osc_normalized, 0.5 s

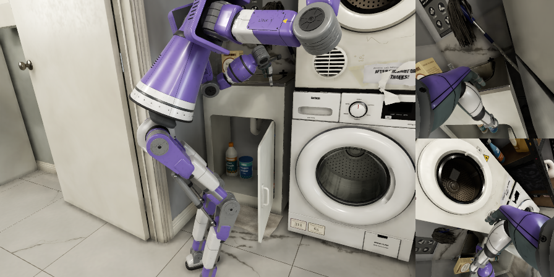R 396 -135 1302, 1 98 -18, 89 -9 -45, 96, tips 15 -12 123, 21 106 124, 4 106 125, -13 107 122. L 502 306 896, 34 20 -92, -37 -87 -33, 84, tips 15 2 125, 21 -96 125, 4 -97 126, -13 -97 122. Camera -234 -1088 1140, 24 91 -34, 96 -27 -7

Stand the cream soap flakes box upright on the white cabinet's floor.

[0.000, 0.000, 0.000, 0.000, 0.000, 0.000, -1.00, 0.000, 0.000, 0.000, 0.000, 0.000, 0.000, 0.000, 0.000, 0.000, 0.000, 0.000, 0.000, 0.148, 0.437, 0.587, 0.258, 0.253, -0.288, -0.75, 0.000, 0.000, 0.000, 0.000, 0.000, 0.000, 0.000, 0.000, 0.000, 0.000, 0.000, 0.000]
